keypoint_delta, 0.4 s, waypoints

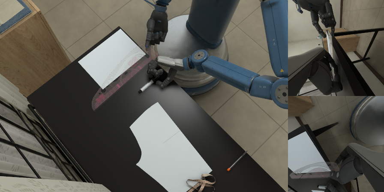R -10 1388 753, -28 14 -95, 4 99 13, 10, tips 21 44 177, 22 90 178, 9 61 106, -14 57 94, -30 55 85. L 16 1388 550, -62 55 -56, 68 0 -74, 16, tips 23 -40 154, 25 -93 157, 9 -62 105, -14 -57 94, -30 -55 85. Camera 1394, -2 95 32, 100 2 0

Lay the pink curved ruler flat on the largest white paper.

R500500500500510501499490498t500509500i501490500m500500500r500499500l500499500 L500501500495499506504499495t501497500i501508500m500500500r500500500l501500500
